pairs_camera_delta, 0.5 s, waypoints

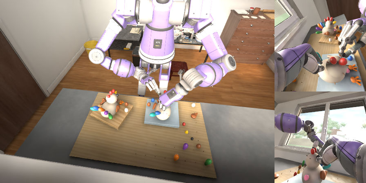R 122 4 809, 55 81 -21, -9 -20 -98, 1, tips 15 35 124, 16 59 126, 6 44 66, -10 41 59. L 146 80 758, 1 61 80, 93 -30 21, 0, tips 15 -36 124, 16 -58 126, 6 -44 74, -10 -40 66. Base. Camera 728, 0 -70 -72

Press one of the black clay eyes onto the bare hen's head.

R: position x=+1 y=+3 z=-1 grip=-1 thumb thumb_x=+1 thumb_y=+6 thumb_z=-2 index index_x=+1 index_y=-7 index_z=-2 middle middle_x=+0 middle_y=+0 middle_z=+0 ring ring_x=+0 ring_y=+0 ring_z=+0 | L: position x=+0 y=+3 z=+3 thumb thumb_x=+0 thumb_y=+0 thumb_z=+1 index index_x=+0 index_y=+0 index_z=+0 middle middle_x=+0 middle_y=+0 middle_z=+0 ring ring_x=+0 ring_y=+0 ring_z=+0
